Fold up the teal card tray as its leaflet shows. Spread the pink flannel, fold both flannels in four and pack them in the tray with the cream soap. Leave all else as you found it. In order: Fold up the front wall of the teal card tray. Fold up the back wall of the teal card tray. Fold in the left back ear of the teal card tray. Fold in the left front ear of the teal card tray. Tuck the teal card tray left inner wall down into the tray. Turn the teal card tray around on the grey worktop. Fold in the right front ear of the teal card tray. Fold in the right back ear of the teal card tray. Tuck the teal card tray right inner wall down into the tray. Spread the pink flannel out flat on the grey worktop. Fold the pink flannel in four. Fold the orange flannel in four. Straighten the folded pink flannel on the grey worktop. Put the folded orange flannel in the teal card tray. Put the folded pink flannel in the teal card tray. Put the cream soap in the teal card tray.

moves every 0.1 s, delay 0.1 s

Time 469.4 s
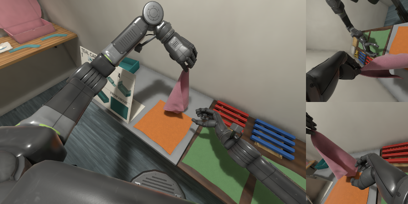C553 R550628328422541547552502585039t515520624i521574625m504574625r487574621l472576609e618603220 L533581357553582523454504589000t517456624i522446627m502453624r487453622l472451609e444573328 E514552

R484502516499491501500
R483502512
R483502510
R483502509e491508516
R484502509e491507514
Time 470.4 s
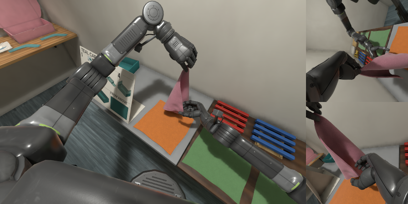C553 R536630339416541535540504591039t515520624i521574625m504574625r487574621l472576609e615605238 L533581356553582523454505589000t517456624i522446627m502453624r487453622l472451609e444573328 E514552

R499499499
Rt500505500i500495500m500496500r500495500l500495500
hold
Ri500495500m500496500r500495500l500495500
Rt500504500i500495500m500496500r500495500l500495500
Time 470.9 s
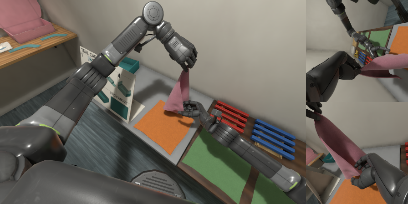C553 R535630339416540536540504591033t515523624i521571625m504571625r487571621l472573609e614605238 L533581357553582523454504589000t517456624i522446627m502453624r487453622l472451609e444573328 E514552

Ri500495500m500496500r500495500l500495500
Rt500503500i500495500m500496500r500495500l500495500
Rt500503500i500495500m500496500r500495500l500495500
Rt500504500i500495500m500496500r500495500l500495500
Rt500504500i500495500m500496500r500495500l500495500
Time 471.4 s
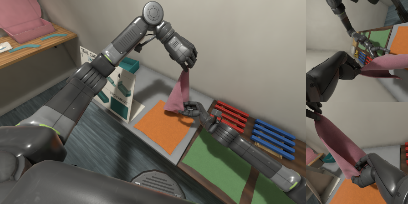C553 R535630339416540536540504591022t515528624i521564625m504566625r487563621l472565609e614605238 L533581357553582523454504589000t517456624i522446627m502453624r487453622l472451609e444573328 E514552

Rt500504500i500495500m500496500r500495500l500495500
Rt500504500i500495500m500496500r500495500l500495500
Rt500504500i500495500m500495500r500495500l500495500
Rt500504500i500494500m500495500r500495500l500495500
Rt500504500i500494500m500495500r500495500l500495500
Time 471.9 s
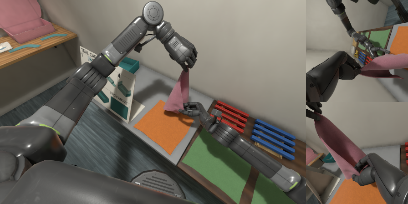C553 R535630339416540536540504591009t515534624i521556626m504559625r487556622l472558609e615605238 L533581357553582523454504589000t517456624i522446627m502453624r487453622l472451609e444573328 E514552

Rt499504500i500494499m500495500r500495500l500495500
Rt499505500i500494498m500495500r500495500l500495500
Rt500506500m500495500r500496500l500496500
Rt500507500m500495500
Rt500503499m500495500
